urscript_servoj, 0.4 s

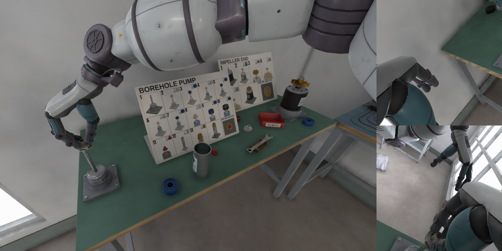R joints 147 3 -107 90 -31 46 124, 559 324 201, -4 7 -100, -48 87 8, 7, tips 21 45 152, 34 73 154, 8 71 154. L joints 5 51 68 137 71 -100 17, 397 563 171, -1 0 -100, -98 -18 1, 119, tips 21 14 152, 30 -130 154, 6 -130 154. Torso joints 329. Base. Camera 252 6 493, 80 6 -60, 7 -100 0
servoj([2.5610, 0.0502, -1.8705, 1.5653, -0.5497, 0.8094, 2.1589]) # right
rq_move(240) # right
set_thumb([0.021, 0.045, 0.152]) # right
set_index([0.034, 0.073, 0.154]) # right
set_middle([0.008, 0.071, 0.154]) # right
servoj([0.0801, 0.8829, 1.1830, 2.3918, 1.2466, -1.7522, 0.2972]) # left
rq_move(0) # left
set_thumb([0.021, 0.014, 0.152]) # left
set_index([0.030, -0.130, 0.154]) # left
set_middle([0.006, -0.130, 0.154]) # left
set_torso([0.329])
set_base([0.000, 0.000, 0.0000])

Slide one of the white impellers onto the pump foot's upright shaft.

servoj([2.5617, 0.0363, -1.8817, 1.5636, -0.5492, 0.7947, 2.1799]) # right
rq_move(255) # right
set_thumb([0.022, 0.055, 0.149]) # right
set_index([0.033, 0.067, 0.152]) # right
set_middle([0.008, 0.067, 0.153]) # right
set_thumb([0.021, 0.013, 0.152]) # left
set_base([0.000, 0.000, 0.0002])
